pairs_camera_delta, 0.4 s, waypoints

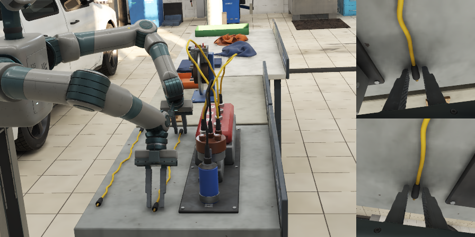R -70 263 1677, -1 98 -21, 99 -2 -13, 28. L 11 50 2335, 12 66 74, -99 3 13, 28. Base. Camera 766, -6 -95 -30

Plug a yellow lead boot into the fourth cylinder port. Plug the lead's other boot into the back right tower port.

R: position x=+0 y=+0 z=+0 rotation rx=+0.1 ry=+0.7 rz=-0.4 grip=-28 | L: position x=+0 y=+0 z=+0 rotation rx=-0.4 ry=-0.1 rz=+0.5 grip=-28 | base forward=-1 left=+0 turn_left=+0.0
